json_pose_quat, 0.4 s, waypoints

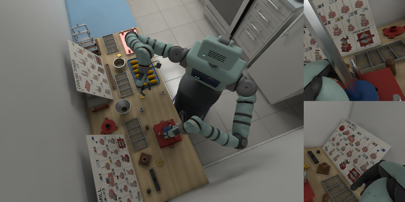R 458 -228 289, 8 44 -89, 99 -13 2, 21, tips 12 16 105, 12 63 106, 5 36 62. L 540 -25 110, -12 -38 -92, -96 29 1, 51, tips 13 -8 105, 18 -71 105, 3 -72 105. Base. Camera 743 22 1047, -31 -24 -92, -55 83 -3
{"right": {"position": [0.458, -0.228, 0.289], "rotation": [0.143, -0.731, -0.643, -0.179], "gripper": 0.021, "thumb": [0.012, 0.016, 0.105], "index": [0.012, 0.063, 0.106], "middle": [0.005, 0.036, 0.062]}, "left": {"position": [0.540, -0.025, 0.110], "rotation": [0.167, 0.582, -0.786, 0.120], "gripper": 0.051, "thumb": [0.013, -0.008, 0.105], "index": [0.018, -0.071, 0.105], "middle": [0.003, -0.072, 0.105]}, "base": [0.000, 0.000, 0.000]}

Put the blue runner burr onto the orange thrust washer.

{"right": {"position": [0.469, -0.247, 0.227], "rotation": [0.157, -0.664, -0.713, -0.161], "gripper": 0.028, "thumb": [0.012, 0.011, 0.105], "index": [0.012, 0.068, 0.105], "middle": [0.005, 0.037, 0.062]}, "left": {"position": [0.540, -0.025, 0.120], "rotation": [0.167, 0.583, -0.786, 0.119], "gripper": 0.055, "thumb": [0.013, -0.005, 0.105], "index": [0.018, -0.073, 0.106], "middle": [0.003, -0.074, 0.105]}}
